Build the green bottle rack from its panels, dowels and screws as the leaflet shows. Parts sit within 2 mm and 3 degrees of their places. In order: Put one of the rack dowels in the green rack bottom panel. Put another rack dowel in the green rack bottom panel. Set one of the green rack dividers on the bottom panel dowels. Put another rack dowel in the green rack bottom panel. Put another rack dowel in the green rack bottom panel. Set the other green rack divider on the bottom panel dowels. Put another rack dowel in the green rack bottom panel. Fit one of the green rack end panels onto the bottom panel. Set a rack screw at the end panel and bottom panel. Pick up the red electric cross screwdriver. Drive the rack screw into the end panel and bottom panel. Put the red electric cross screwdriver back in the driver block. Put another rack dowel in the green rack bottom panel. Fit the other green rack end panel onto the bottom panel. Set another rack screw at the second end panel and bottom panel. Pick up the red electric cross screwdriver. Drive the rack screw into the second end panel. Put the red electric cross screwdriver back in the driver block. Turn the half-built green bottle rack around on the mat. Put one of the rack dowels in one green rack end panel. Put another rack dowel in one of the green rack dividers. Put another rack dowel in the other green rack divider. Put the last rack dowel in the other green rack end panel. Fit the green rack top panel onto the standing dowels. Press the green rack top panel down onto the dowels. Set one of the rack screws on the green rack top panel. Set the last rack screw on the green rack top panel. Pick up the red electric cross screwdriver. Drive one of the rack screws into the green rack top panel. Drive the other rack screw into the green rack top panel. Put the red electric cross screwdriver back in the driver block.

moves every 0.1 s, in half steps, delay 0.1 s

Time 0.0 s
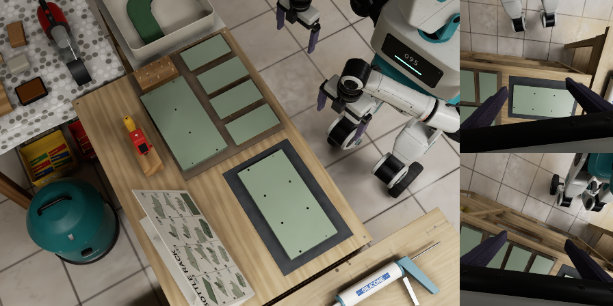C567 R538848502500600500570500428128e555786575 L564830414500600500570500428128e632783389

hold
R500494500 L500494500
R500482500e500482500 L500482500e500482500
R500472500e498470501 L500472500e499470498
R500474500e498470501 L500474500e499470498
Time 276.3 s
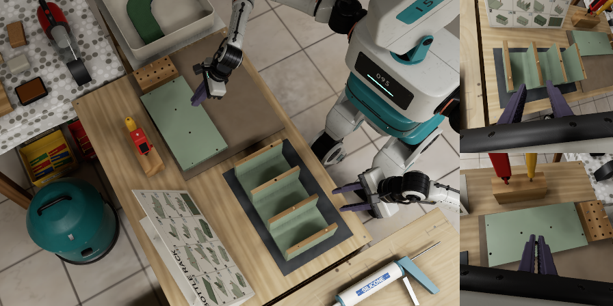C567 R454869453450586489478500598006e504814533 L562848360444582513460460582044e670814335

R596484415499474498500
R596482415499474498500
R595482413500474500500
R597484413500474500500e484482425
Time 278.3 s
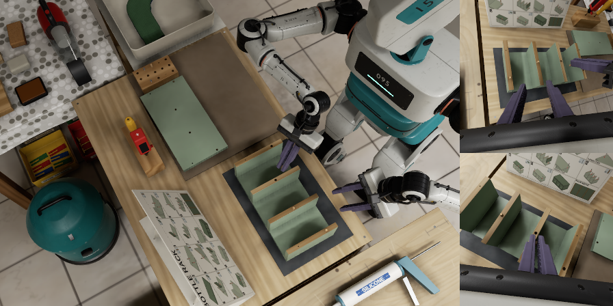C567 R522865392467587463425499566006e501809478 L562848360444582513460460582044e670814335

R477526471498500501500
R484522482
R494516493
R499516498
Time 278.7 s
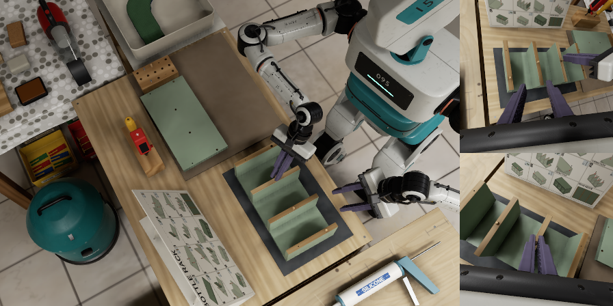C567 R518870386467586462424500566006e501812476 L562848360444582513460460582044e670814335

R500518500
R500512500
R500508500
hold
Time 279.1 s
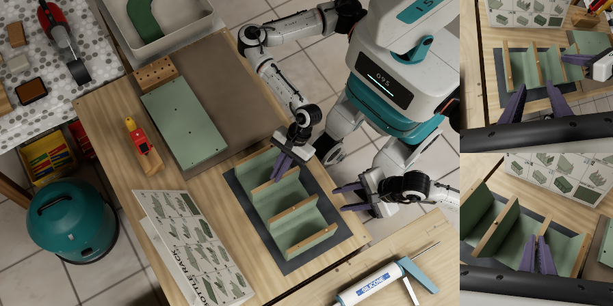C567 R517872386466586461424500566006e501813476 L562848360444582513460460582044e670814335

hold
hold
R499516498
R499524498501500498500
R498532499
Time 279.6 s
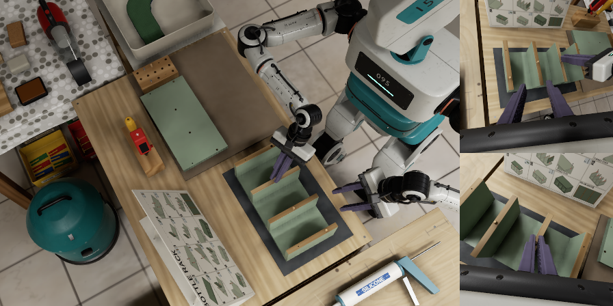C567 R517873386466586461424500566006e501814476 L562848360444582513460460582044e670814335

R497536497503500497500
R497532497
hold
R500516500502500499500
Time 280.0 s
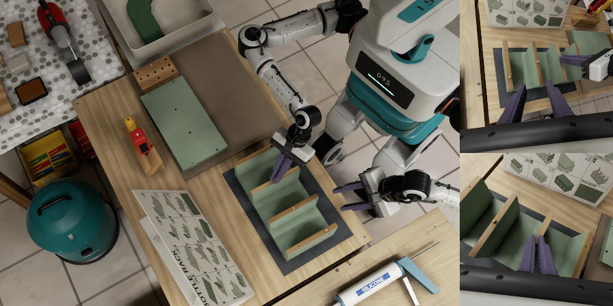C567 R517875386467586461425500566006e501815476 L562848360444582513460460582044e670814335

R501506502500500500511
R502504501
hold
hold
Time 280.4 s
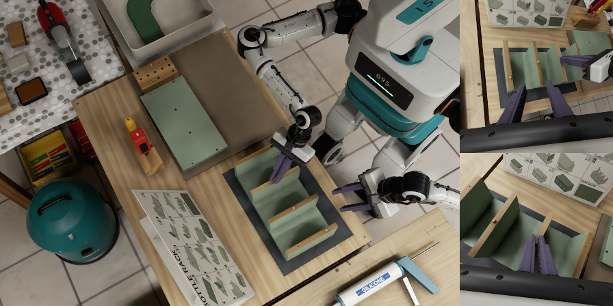C567 R517875386466586461425500566006e501815476 L562848360444582513460460582044e670814335

hold
hold
hold
hold
R498476501 L480510510497500497491
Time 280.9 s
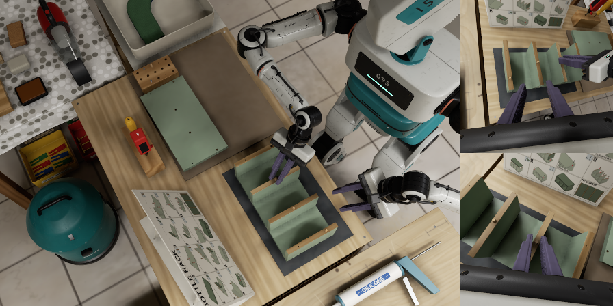C567 R518875386467586461425500566017e501815476 L562848360444582513460460582044e670814335

R492454509500502500500 L459520523492498494474
R462462541500510500500 L432532539485498492500
R432484574500520500500 L413542551480498489460
R413498593500524500500 L401548559476496488460
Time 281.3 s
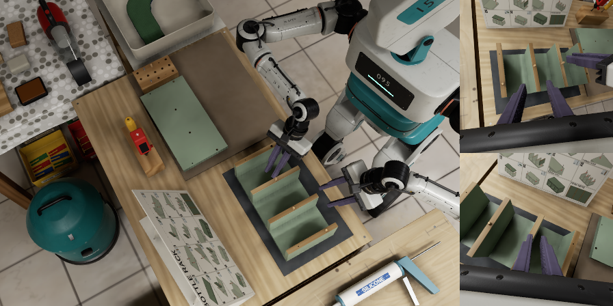C567 R512868392464586463428500569017e500812480 L551853366449586506458468585038e657813333

R408504598500526500500e487500602 L397548560475496487473e339478535
R409508600500526500500e495498602 L397546560475496487500
R409508602502526499500 L400544557476496488500
R409510602502526499500 L412540549481498491500
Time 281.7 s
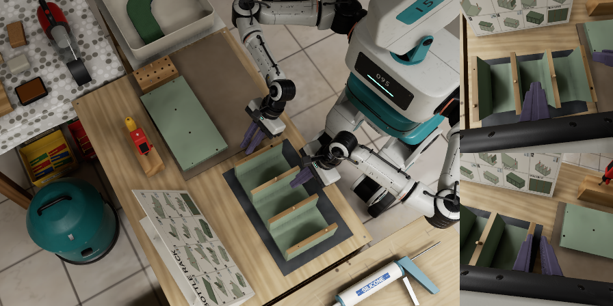C567 R492869413458586470443500582017e497812502 L528864379459590489453489588000e621809341

R409510600502528499500 L430534539483498492500
R409508600500528500500 L460532520
R409506602500526500500 L485534506
R411506601502526499500 L497534497500500500500
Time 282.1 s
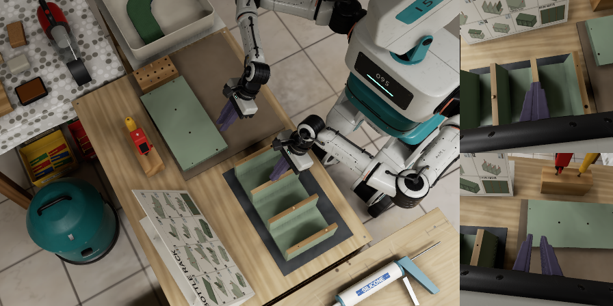C567 R472871436454586480461501592017e500814522 L516871386463591479451500587000e601809354

R411508600502526499500 L497542497
R406512599500526500500e524504551 L494556495
R406512599501528502503e524500545 L494560493503500497500
R406514599502528501500e518502534 L494556493
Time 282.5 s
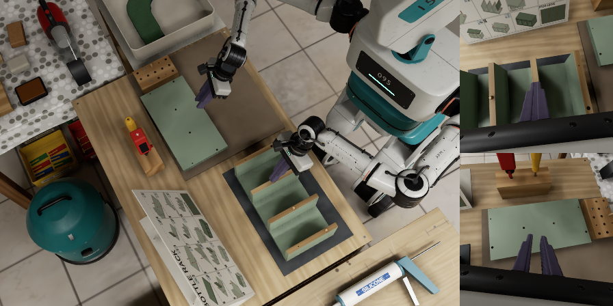C567 R453872458451586489480501598017e505816536 L516873386462590478451500587000e601811355

R404518597502526499500e514506525 L494550493
R406520597499526498500e511504517 L496538495
R408522596500526500500 L499526496
R408524598502526501500 L499516498
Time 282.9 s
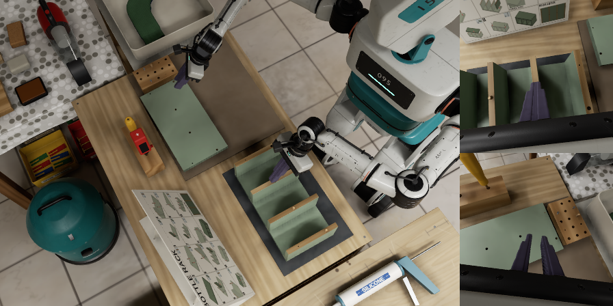C567 R433875481450587499500501600020e508816542 L516874386463590479451500587000e601812354

R410528598502526499500 L502508499
R417530592500524500500 L502506499500500500500
R426530582501522502500
R444524563501518502500
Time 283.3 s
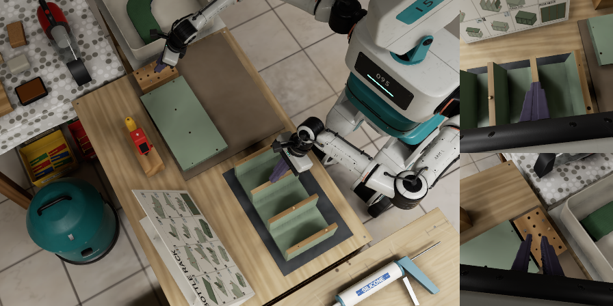C567 R414882502452587509519500598020e507818540 L516874386463590479451500587000e601811354

R462516541501512502500
R480508516
hold
hold
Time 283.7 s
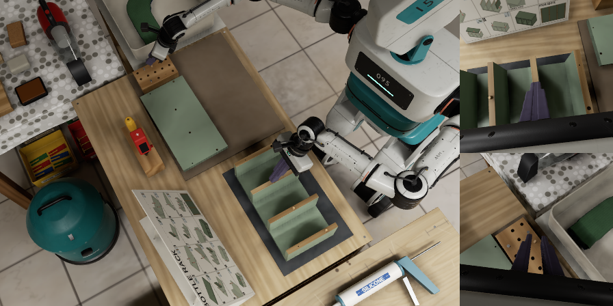C567 R407885510452587513526500597020e505819536 L516874386463590479451500587000e601811354

hold
hold
L502506499
hold
R499502498
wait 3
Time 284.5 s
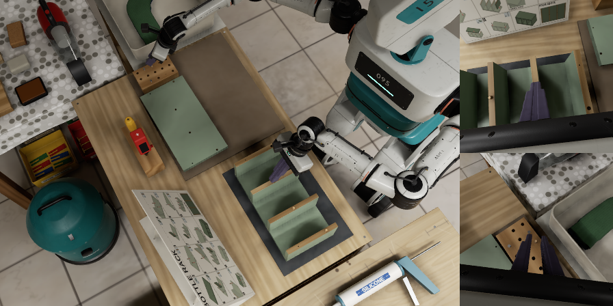C567 R407885509452586513526500597020e505819536 L516874386463590479451500587000e601811354

R494518502
R488534503
R490540503
R494534502e495502491
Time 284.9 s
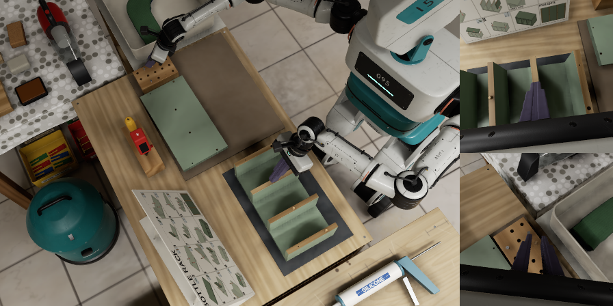C567 R405891510452587513526500597020e504821534 L516874386463590479451500587000e601811354

R498520499
hold
hold
R501500502500500500480
hold
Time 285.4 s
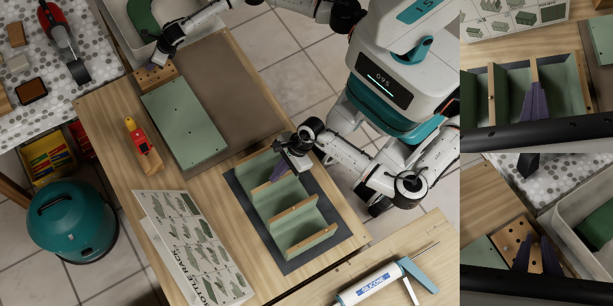C567 R405893510451586513526500597020e504821533 L516874386463590479451500587000e601811354

hold
hold
hold
hold
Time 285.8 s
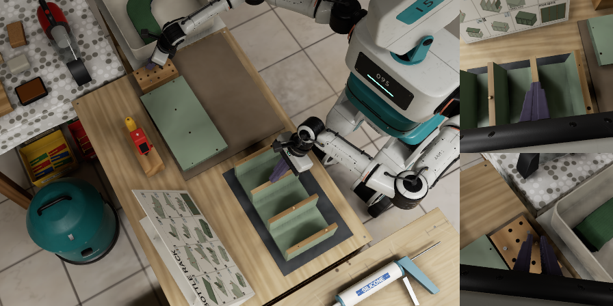C567 R405893510451586513526500597007e504821534 L516874386463590479451500587000e601811354

hold
hold
R499478498 L502486499
R501456498 L508464498504502501515
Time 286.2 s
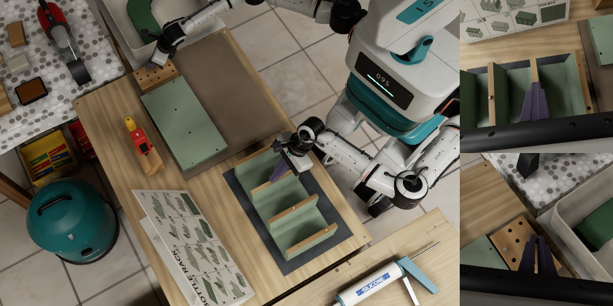C567 R405893510451586513526500597006e504821534 L516874386463590479451500587000e601811354

R510440493 L534446496512502507500
R525436480500496500500 L565442495520502511534e582482438
R556452456500492500500 L586438493527504515500
R584476433500488500500 L596438492530506518512
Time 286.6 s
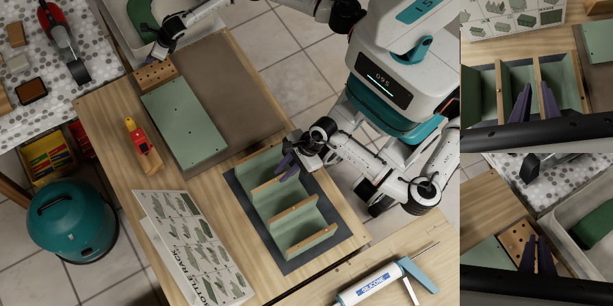C567 R407881508451586512525500597006e505818537 L523864385459590487452491588032e610808347

R601488424502486499500 L594444493530504516500
R604490421499484498500 L584450496527504515500
R601490420499484498500 L564462498522504510500
R601490420499486498500 L543474498514502506500
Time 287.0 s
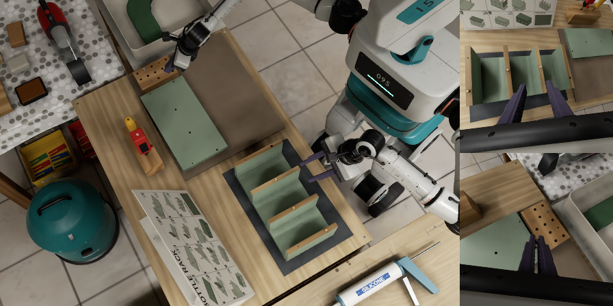C567 R428877492449586507515500599006e510817545 L543851384447584507458466584044e638810335

R603490419499486498500 L520488498
R604490421499484496500
R604490421501484496500e485490477 Le498502501
R603490419501486498500e477490465 L500500500502500499500
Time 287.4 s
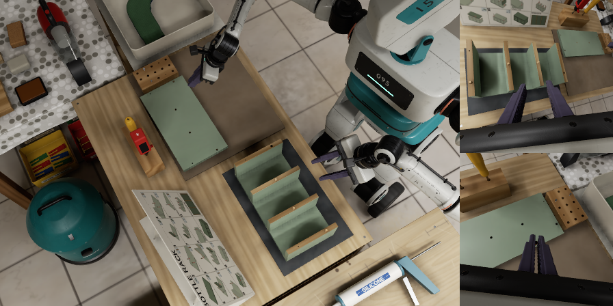C567 R450874475449586501503500600006e510817545 L549848384444582513460460582044e646812334

R603490417499486498500e474490455
R603490419499484498500
R604488421499484498500
R603490419499486498500
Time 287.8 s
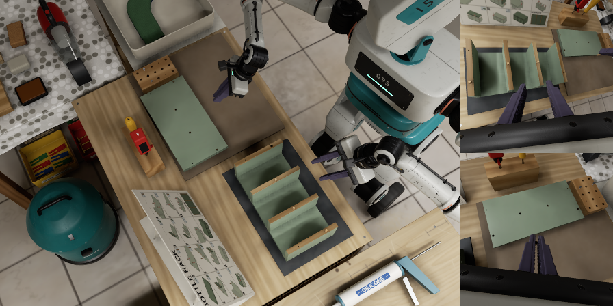C567 R473871458449586496492500600006e505815535 L549848384444582514460459582044e646812334

R603490419502486499500
R603488419502484499500e473484393
R604488421499484498500e483476388
R603488424499486498500e492474383
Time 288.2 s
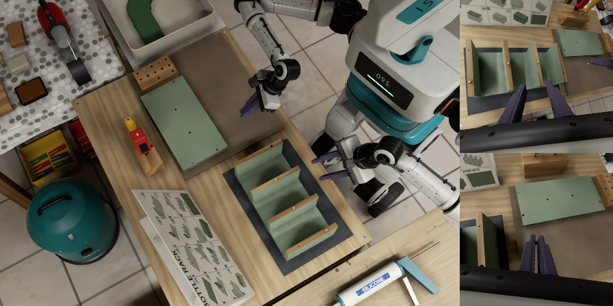C567 R496868440450586491481499598006e498812515 L549848384444582513460459582044e646812334

R597488425499486498500e505462384
R588488430499486498500e517448395
R568492448499490498500e520452421
R544496466500494500500e516472447
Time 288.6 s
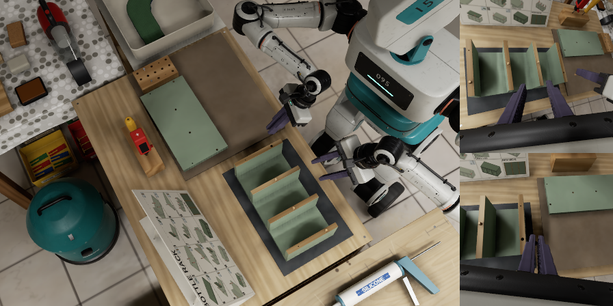C567 R517865424452586485470499596006e499803489 L549848384444582513460459582044e646812334

R522498483
R507500496499498498500
L500500500
hold
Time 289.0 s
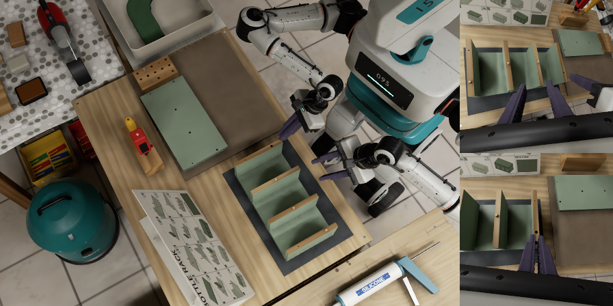C567 R523865419452586484468500595006e501800482 L549848384444582514460459582044e646812334

hold
hold
R481508493
R465516487
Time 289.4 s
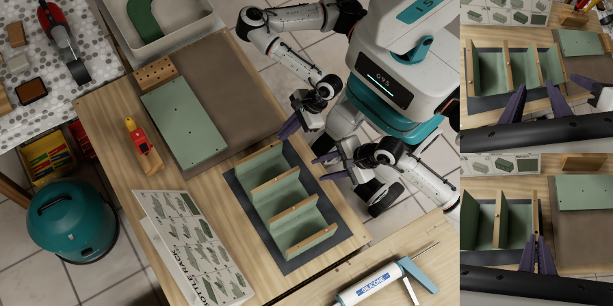C567 R523865419453587484467500594006e501800482 L549848384444582514460459582044e646812334

R459522487
R463526488
R479522492
R493516498
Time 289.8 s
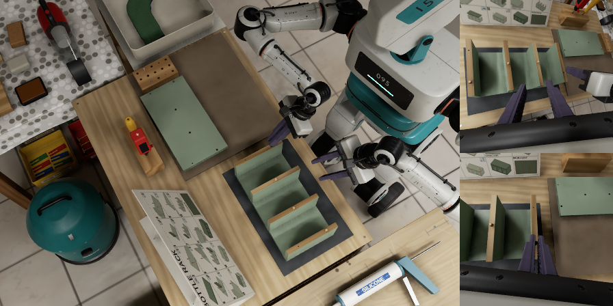C567 R515870417453587484468500595006e500803485 L549848384444582514460459582044e646812334

R500516500
R500518500
R499512498
hold
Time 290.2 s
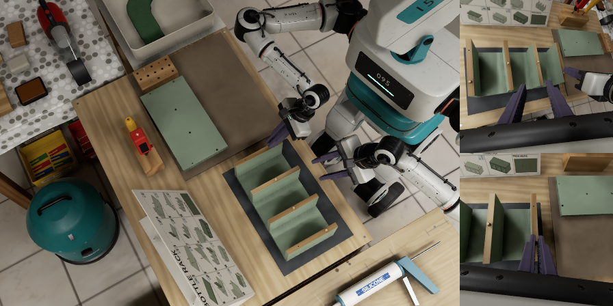C567 R515873417452586484467500595006e499805485 L549848384444582513460459582044e646812334

hold
hold
R498516499
R498526499
R498532499499500498500
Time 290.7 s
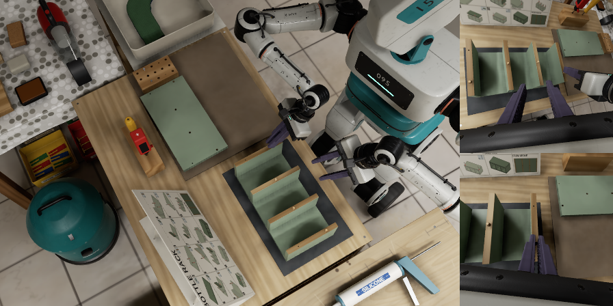C567 R514873416452586484467500595006e499806485 L549848384444582514460459582044e646812334

R496534499501500496500
R496532499
R498526499
R500512500502500499500
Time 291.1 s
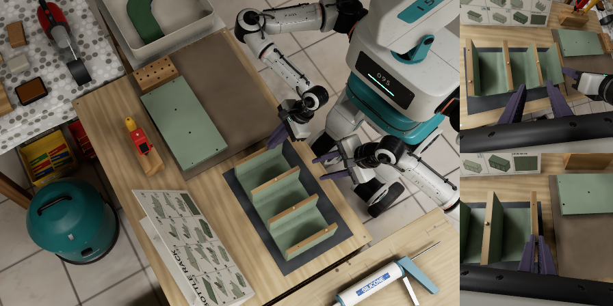C567 R514876416452586483467500595007e499807485 L549848384444582513460459582044e646812334

R502502499500500500511
R502500499
hold
R502498499
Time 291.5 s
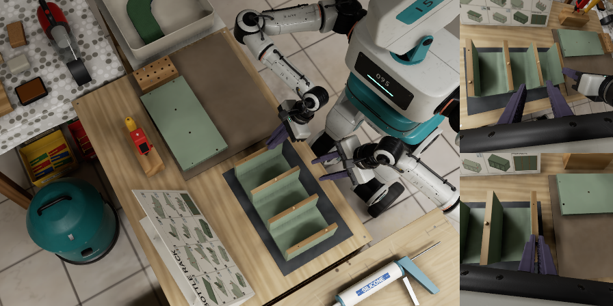C567 R514876416452586484468500595006e499807485 L549848384444582514460459582044e646812334

hold
hold
hold
hold
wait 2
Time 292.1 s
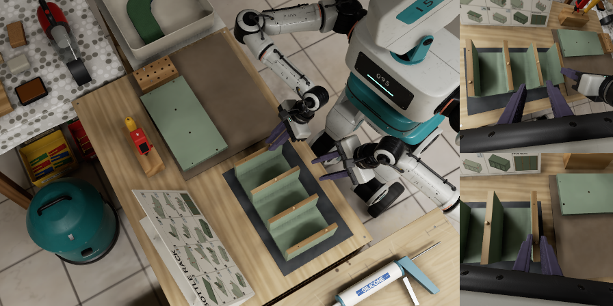C567 R515875417452586483468500595017e499807485 L549848384444582514460459582044e646812334

R501500502
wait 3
R498476501 L486510515496508499491
R488456503 L469520530489516499474
R447474520499500502500 L450532548482526497500
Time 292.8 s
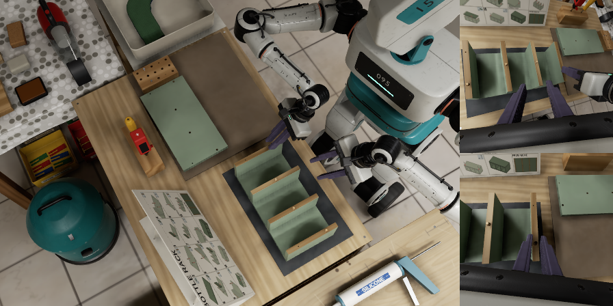C567 R514872417452586483467500595017e499806485 L547849386445582514463461585044e644812334

R405506537499500504520 L433540564476534497460e394492529
R383526547499500504500 L422548575474540495460e381490544
R379534549497500505540 L421548578474542495460
R379536549498500507500 L421548578472542496500
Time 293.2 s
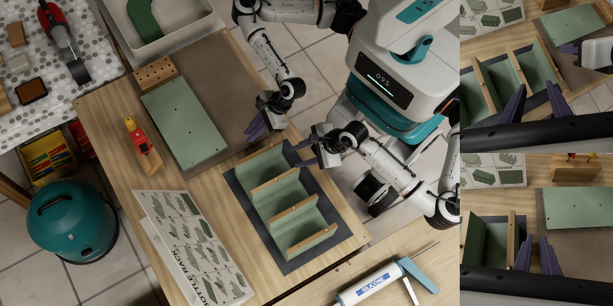C567 R493873425450585483468500595018e497807502 L532858400452587513487478597044e622811340

R377536549498500507540e511520578 L422548575472540498500
R377536549498500507529e513518571 L432542566477536499471
R378532547498500507522e513516559 L446536551483528499500
R380534546498500507500 L469532528489516499500
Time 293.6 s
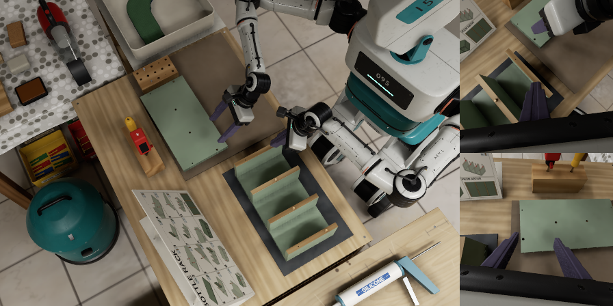C567 R466882435447583482468500595088e499812520 L516868415458590509515497599000e600811355

R380534546498500507500 L488532508
R382532545497502505500 L496534499
R391530541497502505500 L496544499
R414528532497500505500 L494556500501498496500
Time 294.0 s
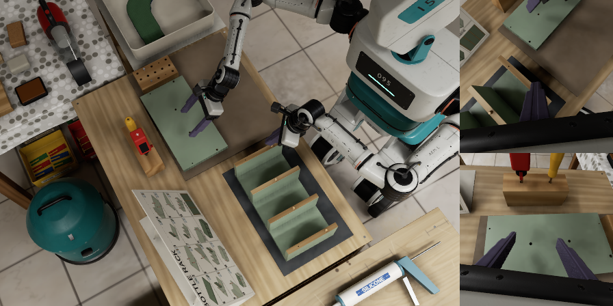C567 R441888446443580481468500595090e501816527 L513872418458590508520501598000e595813360

R441522520 L494560500
R469512507 L494556500
hold
L498538499
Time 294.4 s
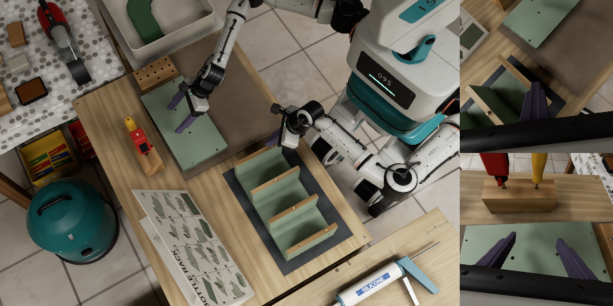C567 R431891450442579480468500595090e501818528 L513874418458590507519501598000e595814360

L499526498501500498500
L501516498
L503508497
hold
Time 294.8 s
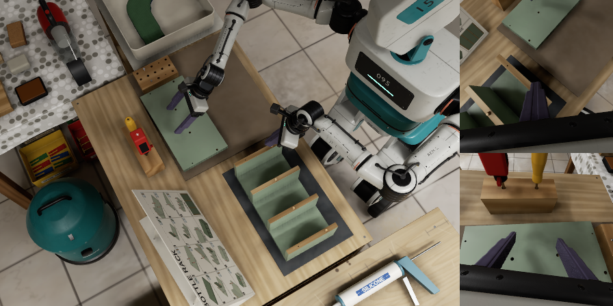C567 R430892450442579480468500595090e501818528 L513874418458590508519501598000e595814360

hold
L503482497
L503458497
L500444500e502466501
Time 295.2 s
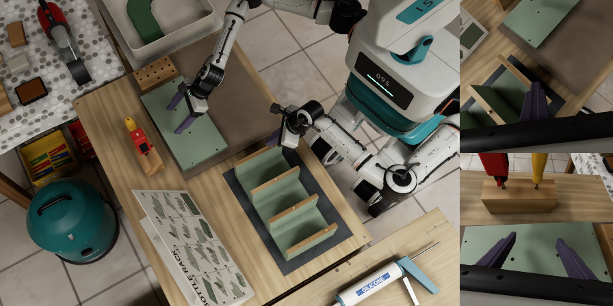C567 R430892449442579480468500595090e501818528 L513871418459591508519500598000e595814360

L500450500e501466504
L500470500
hold
hold
